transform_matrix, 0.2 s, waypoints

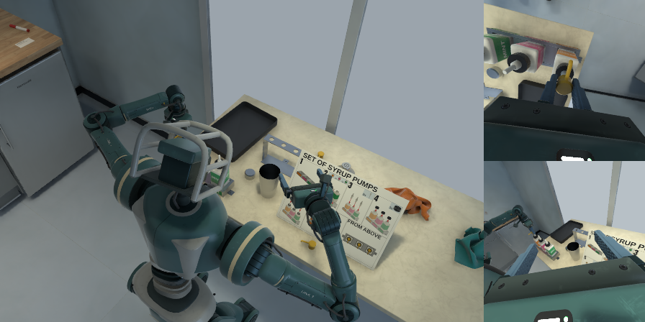R 321 -211 443, 64 73 -23, 75 -67 -3, 110. L 413 386 196, 2 0 -100, -1 100 0, 28. Base. Camera -465 -552 1420, 55 39 -74, 59 -81 1
right matrix: 0.174 0.746 0.643 0.321 0.148 -0.666 0.732 -0.211 0.974 -0.033 -0.226 0.443; gripper: 0.110
left matrix: -1.000 -0.009 0.018 0.413 -0.009 1.000 -0.002 0.386 -0.018 -0.002 -1.000 0.196; gripper: 0.028
base: 0.000 0.000 0.000

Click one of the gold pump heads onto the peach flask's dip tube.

right matrix: 0.174 0.746 0.643 0.320 0.148 -0.666 0.732 -0.211 0.974 -0.032 -0.226 0.444
left matrix: -1.000 -0.007 0.017 0.413 -0.007 1.000 -0.002 0.386 -0.017 -0.002 -1.000 0.195; gripper: 0.019
